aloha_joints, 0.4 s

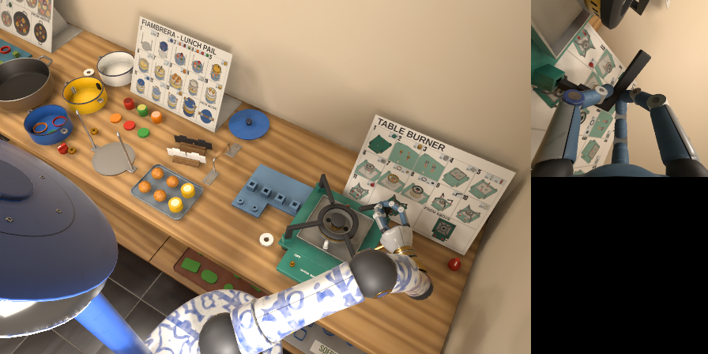R joints 40 61 3 88 94 82 -151, 643 -138 1010, 72 70 -3, 0 5 100, 8, tips 0 -18 146, 4 7 143, -7 7 143. Torso joints 585. Base. Camera -102 -197 2079, 49 31 -81, 54 -84 1
[0.696, 1.064, 0.052, 1.533, 1.638, 1.438, -2.644, 0.05, 0.000, -0.018, 0.146, 0.004, 0.007, 0.143, -0.007, 0.007, 0.143, 0.585, 0.000, 0.000, 0.000]

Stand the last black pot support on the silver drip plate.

[0.697, 1.073, 0.052, 1.528, 1.638, 1.438, -2.648, 0.06, 0.000, 0.006, 0.132, -0.015, -0.009, 0.127, 0.011, -0.007, 0.129, 0.585, 0.000, 0.000, 0.000]
